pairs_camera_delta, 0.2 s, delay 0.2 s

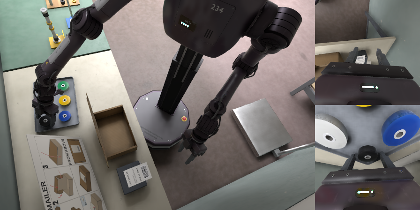R -571 78 1002, -34 73 59, 88 47 -7, 75. L 120 228 883, -35 73 59, 43 68 -60, 56. Base. Camera 1819, 15 -42 -90

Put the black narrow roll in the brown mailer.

R: position x=+0 y=+0 z=+0 rotation rx=+0.3 ry=-0.3 rz=+0.2 grip=-30 | L: position x=+0 y=-1 z=+0 | base forward=+0 left=+0 turn_left=+0.0
